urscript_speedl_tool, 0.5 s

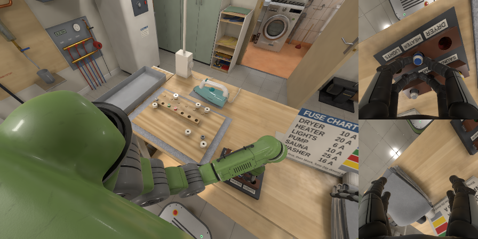R 591 562 24, 0 100 1, -29 -1 96, 126, tips 18 -74 147, 18 74 147, -18 74 147, -18 -74 147. L 316 704 214, 0 100 0, -51 0 86, 17, tips 18 16 147, 18 -18 147, -18 -8 144, -18 8 144. Base. Head 37 53. Camera 767, 0 80 61, 100 0 0

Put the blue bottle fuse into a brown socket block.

speedl(in_tool([0.000, 0.000, 0.000, 0.00, 0.00, 0.00]), a=5) # right
rq_move(0) # right
set_thumb([0.000, 0.000, 0.000]) # right
set_index([0.000, 0.000, 0.000]) # right
set_middle([0.000, 0.000, 0.000]) # right
set_ring([0.000, 0.000, 0.000]) # right
speedl(in_tool([-0.001, 0.000, 0.006, 0.00, 0.00, 0.00]), a=5) # left
rq_move(252) # left
set_thumb([0.000, 0.004, 0.000]) # left
set_index([0.000, -0.006, 0.002]) # left
set_middle([0.000, -0.004, 0.001]) # left
set_ring([0.000, 0.003, 0.000]) # left
set_base([0.000, 0.000, 0.000])
set_head([0.00, 0.00])
